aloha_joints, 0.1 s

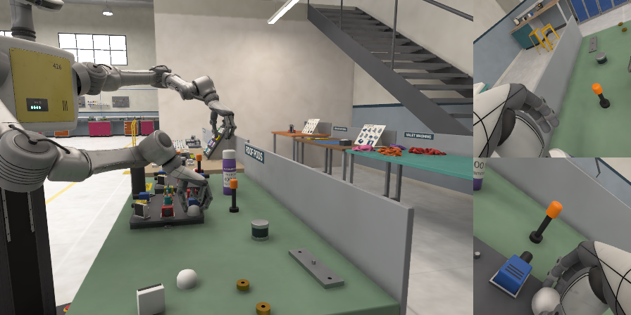R joints 49 22 -73 98 21 -67 62, 595 76 49, -2 2 -100, 89 46 -1, 29, tips 14 26 134, 27 70 135, 6 72 135, -11 46 60. L joints 50 92 -62 124 66 -42 37, 586 392 259, 0 0 -100, -94 35 0, 45, tips 14 -20 134, 26 -81 136, 7 -82 136, -11 -43 71. Torso joints 764. Base. Camera 982 -786 349, -27 95 -15, 96 27 -1
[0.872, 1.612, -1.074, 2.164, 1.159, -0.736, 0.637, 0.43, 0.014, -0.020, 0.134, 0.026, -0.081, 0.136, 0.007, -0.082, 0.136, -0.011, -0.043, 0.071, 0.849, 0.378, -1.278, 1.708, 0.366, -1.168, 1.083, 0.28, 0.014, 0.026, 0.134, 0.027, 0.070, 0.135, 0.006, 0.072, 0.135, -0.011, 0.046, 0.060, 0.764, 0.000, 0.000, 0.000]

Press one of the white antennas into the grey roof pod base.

[0.873, 1.609, -1.074, 2.159, 1.162, -0.737, 0.633, 0.43, 0.013, -0.020, 0.135, 0.026, -0.082, 0.136, 0.008, -0.082, 0.135, -0.011, -0.044, 0.070, 0.840, 0.371, -1.284, 1.685, 0.359, -1.150, 1.079, 0.14, 0.017, 0.069, 0.116, 0.023, 0.046, 0.126, 0.006, 0.052, 0.126, -0.011, 0.045, 0.061, 0.764, 0.000, 0.000, 0.000]
